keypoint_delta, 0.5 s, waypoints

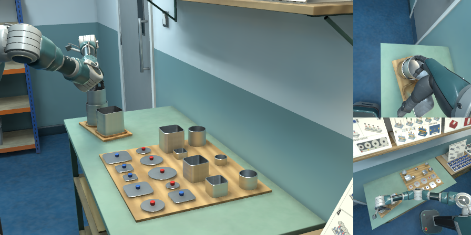R -420 489 1912, -17 92 -34, 25 38 89, 96, tips 16 -28 116, 31 132 109, 4 74 128, -19 132 110, -28 36 54. Base. Camera 1510, -1 32 95, 100 2 0

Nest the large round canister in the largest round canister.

R499555500501500500501499500t500500500i501502498m500493498r498503497l500499501 B500500500
